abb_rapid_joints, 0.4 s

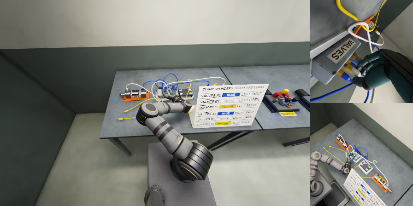R joints -49 81 -63 119 -6 -99 -25, 570 24 939, 99 -7 -14, 7 100 0, 13, tips 12 27 104, 21 52 105, 5 52 105. Torso joints 582. Base. Camera 13 155 1544, 59 -3 -81, -6 -100 0
MoveAbsJ [-48.8,81.5,-62.6,119.4,-5.8,-98.8,-24.6], vmax, fine, tool0;
g_MoveTo 12.8;
Set_thumb [11.8,26.5,104.2];
Set_index [20.6,52.3,105.3];
Set_middle [5.0,51.6,104.7];
Set_torso [581.7];
Set_base [0.0,0.0,0.0];

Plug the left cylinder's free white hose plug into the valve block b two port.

MoveAbsJ [-49.8,80.9,-62.7,120.9,-5.9,-99.1,-24.7], vmax, fine, tool0;
g_MoveTo 17.8;
Set_thumb [13.5,23.6,104.6];
Set_index [19.8,54.5,105.2];
Set_middle [6.0,55.0,105.8];
Set_base [-0.1,0.1,0.0];
